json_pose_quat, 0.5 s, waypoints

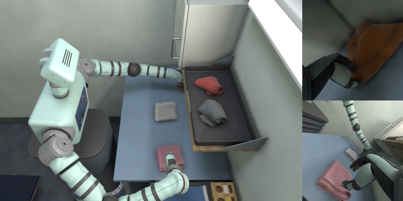R 524 -203 126, -1 27 -96, -4 96 27, 40, tips 13 13 104, 18 65 105, 3 66 105. L 656 431 15, 0 2 -100, -30 -95 -2, 30, tips 13 -18 105, 18 -60 105, 3 -60 105. Base. Camera 464 -589 1072, -2 63 -77, 100 0 -2
{"right": {"position": [0.524, -0.203, 0.126], "rotation": [0.004, 0.022, -0.991, -0.135], "gripper": 0.040, "thumb": [0.013, 0.013, 0.104], "index": [0.018, 0.065, 0.105], "middle": [0.003, 0.066, 0.105]}, "left": {"position": [0.656, 0.431, 0.015], "rotation": [0.008, -0.988, 0.152, 0.000], "gripper": 0.030, "thumb": [0.013, -0.018, 0.105], "index": [0.018, -0.060, 0.105], "middle": [0.003, -0.060, 0.105]}, "base": [0.000, 0.000, 0.000]}

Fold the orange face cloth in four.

{"right": {"position": [0.524, -0.202, 0.125], "thumb": [0.013, 0.014, 0.104], "index": [0.018, 0.066, 0.105]}, "left": {"position": [0.656, 0.432, 0.013], "rotation": [0.008, -0.988, 0.153, 0.000], "gripper": 0.012, "thumb": [0.013, -0.026, 0.105], "index": [0.018, -0.050, 0.106], "middle": [0.003, -0.050, 0.105]}}
